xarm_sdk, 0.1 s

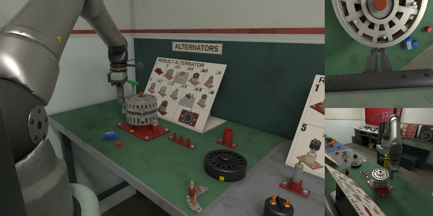R 653 -232 128, 0 0 -100, -95 32 0, 9. Base. Camera -272 -118 404, 90 -29 -32, -31 -95 -1
arm.set_servo_cartesian([652.6, -231.6, 128.3, 179.8, 0.2, -108.8])
arm.set_gripper_position(66)
base.move(0.0, 0.0, 0.0)

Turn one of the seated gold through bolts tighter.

arm.set_servo_cartesian([653.2, -231.6, 128.3, 179.9, 0.2, -115.2])
arm.set_gripper_position(0)
